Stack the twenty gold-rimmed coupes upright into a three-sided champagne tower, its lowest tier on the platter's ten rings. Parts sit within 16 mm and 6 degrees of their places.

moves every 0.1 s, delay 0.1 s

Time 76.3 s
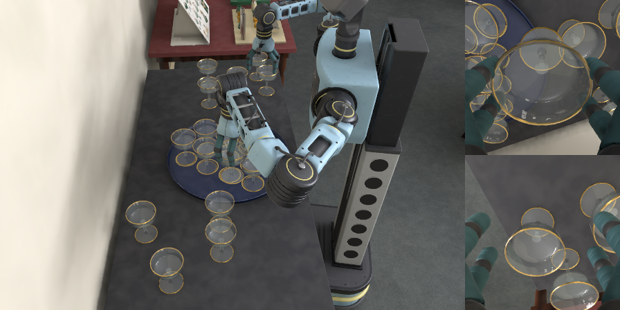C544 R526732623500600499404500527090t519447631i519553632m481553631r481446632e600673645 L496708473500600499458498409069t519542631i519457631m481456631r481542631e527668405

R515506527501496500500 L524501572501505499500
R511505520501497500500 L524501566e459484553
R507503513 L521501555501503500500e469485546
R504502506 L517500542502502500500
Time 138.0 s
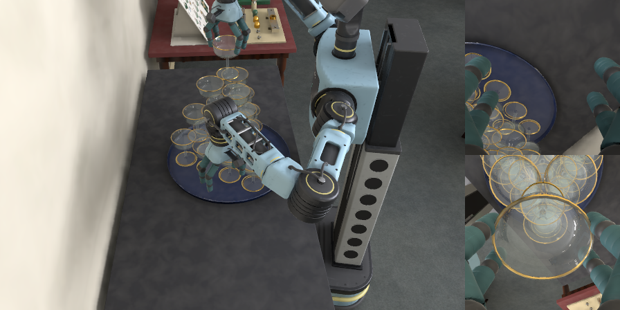C544 R492656528500600500414500550070t519457631i519544631m481543631r481456631e534627587 L489716453500600500417500444091t519553631i519446631m481448632r481553631e540674398

R500517501
R501515501
R501511501
R501508502
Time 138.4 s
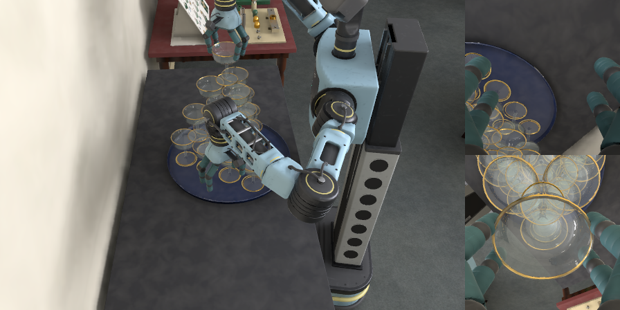C544 R492661528500600500414500550070t519457631i519544631m481543631r481456631e533628589 L489716453500600500417500444091t519553631i519446631m481448632r481553631e540674398

hold
hold
hold
hold
Rt500505500i500493500m500493500r500506500
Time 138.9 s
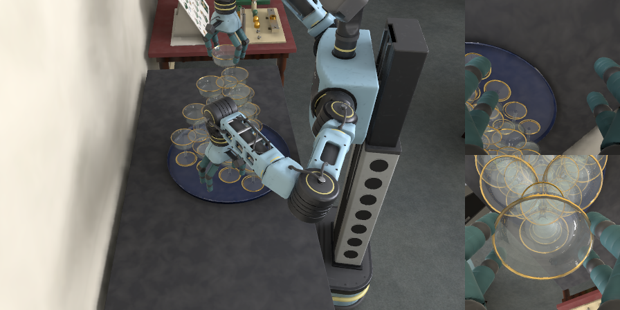C544 R492663529500600500414500550071t519457631i519545631m481544631r481455631e533629590 L489716453500600500417500444091t519553631i519446631m481448632r481553631e540674398

Rt500501500i500501500m500501500r500500501
Rt500498500i500502500m500502500r500498500
Rt500496500i500504500m500504500r500496500
Rt500489500i500509500m500509500r500490500
Rm500509500r500492500
R502500501t500494500i500505500m500506500
hold
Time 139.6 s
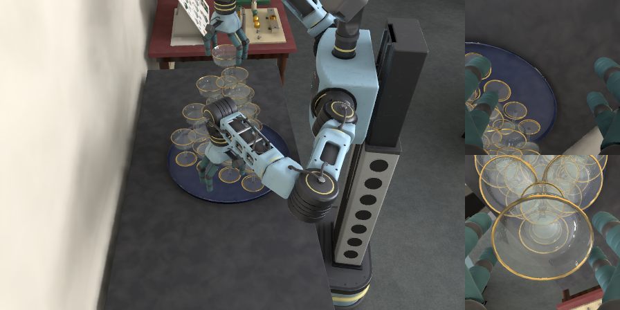C544 R491663529500600500414500550088t519448631i519552631m481551631r481448631e533629590 L489716453500600500417500444091t519553631i519446631m481448632r481553631e540674398

R502496501
R501490501
R501480503
R500468507
R497464520e508492496
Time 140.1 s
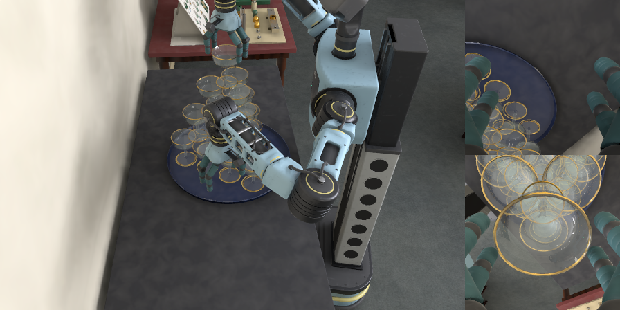C544 R492662529500600500414500550091t519446631i519553631m481553631r481447631e533629589 L489716453500600500417500444091t519553631i519446631m481448632r481553631e540674398

R492466539
R488477557
R485490569
R484504573
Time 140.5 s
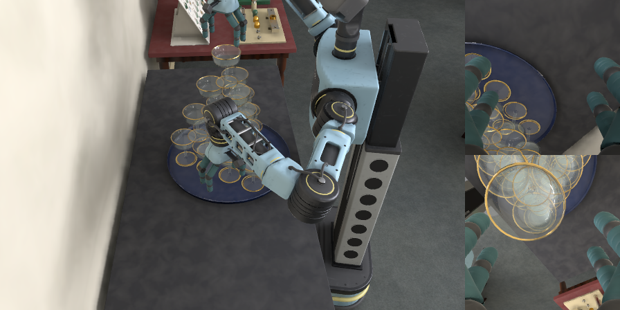C544 R489651537500600500414500550091t519446631i519553631m481553631r481446631e535627591 L489716453500600500417500444091t519553631i519446631m481448632r481553631e540674398

R483515574e506513545
R483523572e508516545
R484529571e508518543 L502499500
R485534569e508521541
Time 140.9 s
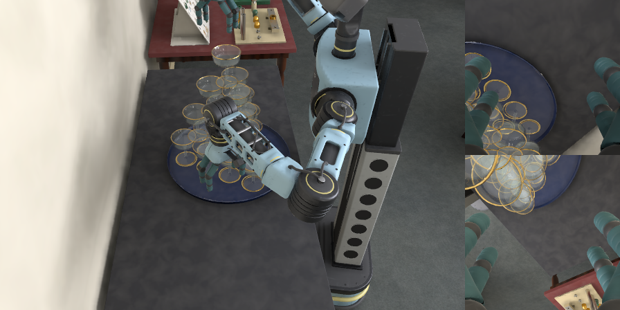C544 R484653559500600499414500550091t519446631i519553631m481553631r481446631e537631605 L489716453500600500417500444091t519553631i519446631m481448632r481553631e541674398

R485537568
R486537565
R487535559
R490529549
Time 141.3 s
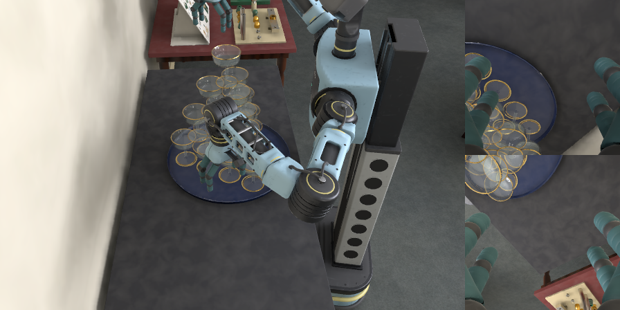C544 R478664580500600499414500550091t519446631i519553631m481553631r481446631e540637617 L489716453500600500417500444091t519553631i519446631m481448632r481553631e541674398

R492522537
R495514524
R498508513
hold
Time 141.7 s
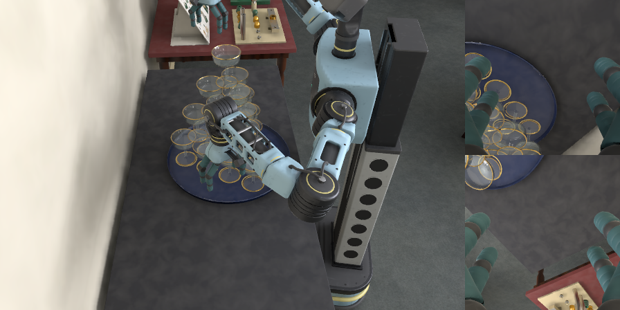C544 R475672592500600499413500550091t519446631i519553631m481553631r481446631e541643623 L489716453500600500417500444091t519553631i519446631m481448632r481553631e541674398

hold
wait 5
R501499499
hold
hold
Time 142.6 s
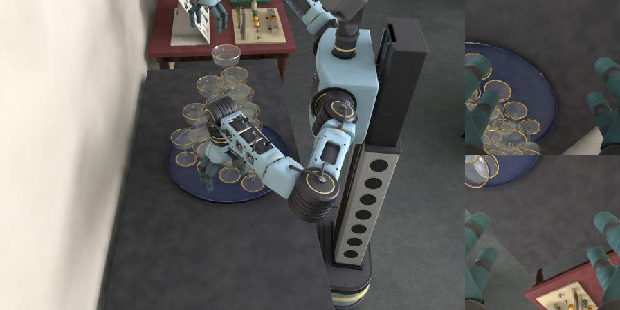C544 R475673595500600500414500550091t519446631i519553631m481553631r481446631e541643624 L489716453500600500417500444091t519553631i519446631m481448632r481553631e541674398

hold
hold
hold
hold
